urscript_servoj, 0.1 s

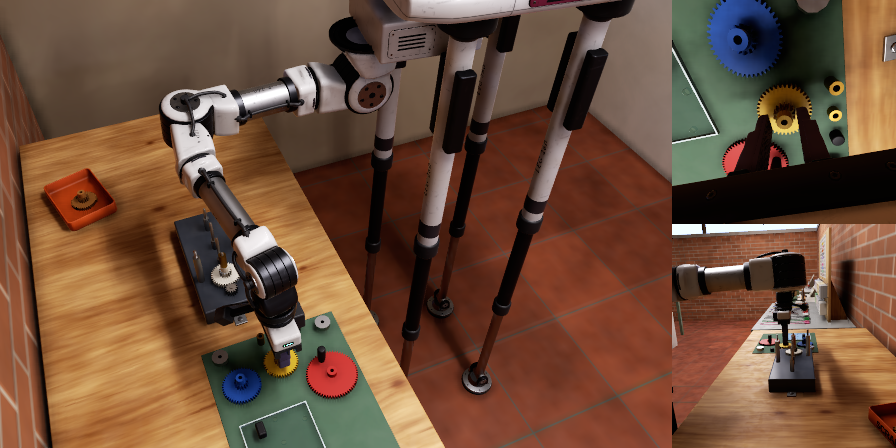R joints -5 94 -97 103 92 -82 102, 515 420 889, 0 1 -100, 12 -99 -1, 28. Torso joints 658. Base. Camera 592 1016 1850, -20 -66 -73, -96 28 1
servoj([-0.0953, 1.6409, -1.6931, 1.8038, 1.6098, -1.4288, 1.7725])
rq_move(191)
set_torso([0.658])
set_base([0.000, 0.000, 0.0000])

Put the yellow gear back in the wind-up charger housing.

servoj([-0.0954, 1.6396, -1.6942, 1.8029, 1.6071, -1.4276, 1.7720])
rq_move(255)
set_base([0.000, 0.000, -0.0001])
